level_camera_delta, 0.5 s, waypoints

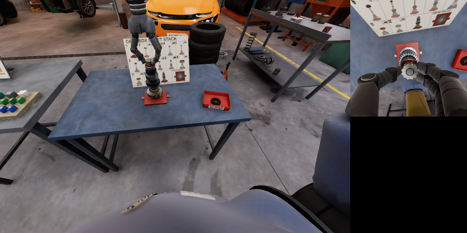R -134 272 593, 3 100 -1, 100 -3 -6, 30, tips 0 -26 176, 15 27 178, -15 26 178. Base. Camera 524, 0 77 63, 100 0 0

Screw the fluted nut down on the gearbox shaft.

R501500502500618499485t500523491i500483494m500483494 B500500500
